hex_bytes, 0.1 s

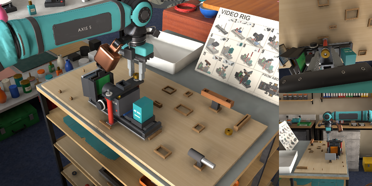R -16 503 845, 0 100 0, 79 0 -62, 35. Base. Camera 665, -1 57 82, 100 1 0

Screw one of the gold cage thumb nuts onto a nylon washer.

800800800800800800A40800800800
